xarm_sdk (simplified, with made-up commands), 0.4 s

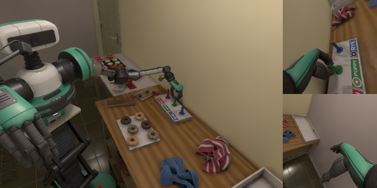R 448 -262 537, 0 0 -100, 100 0 0, 96, tips 15 -12 123, 21 106 124, 4 106 125, -13 107 122, -28 104 102. L 430 689 94, 0 2 -100, -100 9 0, 11, tips 15 -32 124, 24 -59 125, 6 -58 125, -10 -41 56, -22 -42 51. Base. Camera 785 -367 841, -44 71 -55, 85 53 0
right.set_servo_cartesian([447.8, -261.7, 537.3, 179.8, 0.0, 90.0])
right.set_gripper_position(850)
right.move_thumb(14.9, -12.0, 123.1)
right.move_index(21.1, 105.6, 124.2)
right.move_middle(3.9, 106.3, 125.3)
right.move_ring(-12.6, 106.7, 121.6)
right.move_little(-28.2, 104.4, 102.2)
left.set_servo_cartesian([429.6, 689.0, 93.5, 179.8, 1.1, -95.0])
left.set_gripper_position(102)
left.move_thumb(14.7, -32.3, 124.5)
left.move_index(24.0, -59.2, 125.0)
left.move_middle(6.1, -58.3, 124.7)
left.move_ring(-9.9, -41.3, 56.4)
left.move_little(-21.8, -41.8, 51.3)
base.move(0.0, 0.0, 0.0)

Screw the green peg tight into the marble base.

right.set_servo_cartesian([447.6, -262.3, 537.2, 179.8, 0.0, 90.0])
left.set_servo_cartesian([429.5, 687.0, 93.6, 180.1, 1.0, -56.1])
left.set_gripper_position(156)
left.move_thumb(16.2, -29.9, 123.4)
left.move_index(24.0, -62.2, 125.0)
left.move_middle(6.1, -62.8, 124.7)
left.move_ring(-10.5, -41.5, 56.6)
left.move_little(-21.1, -40.9, 52.1)
base.move(0.1, -0.1, 0.0)
